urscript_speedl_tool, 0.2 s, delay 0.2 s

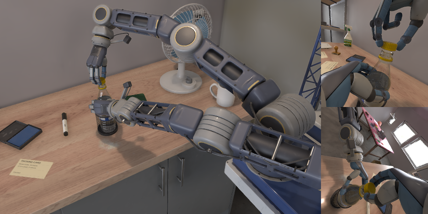R -218 563 926, 0 100 0, -37 0 -93, 24, tips 12 21 104, 19 58 105, 5 58 105, -8 36 47. L -215 663 923, -8 47 88, 100 0 9, 54, tips 14 -7 105, 17 -73 105, 3 -74 105, -11 -72 102. Camera 798, 0 60 80, 100 1 0

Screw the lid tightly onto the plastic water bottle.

speedl(in_tool([-0.003, 0.002, 0.021, 0.00, 0.00, 0.00]), a=5) # right
rq_move(226) # right
set_thumb([0.000, 0.000, 0.000]) # right
set_index([0.000, 0.000, 0.000]) # right
set_middle([0.000, 0.000, 0.000]) # right
set_ring([0.000, 0.000, 0.000]) # right
speedl(in_tool([0.000, 0.000, 0.000, 0.00, 0.00, 0.00]), a=5) # left
rq_move(131) # left
set_thumb([-0.004, -0.005, -0.004]) # left
set_index([0.000, 0.000, 0.000]) # left
set_middle([0.000, 0.000, 0.000]) # left
set_ring([0.000, 0.000, 0.000]) # left
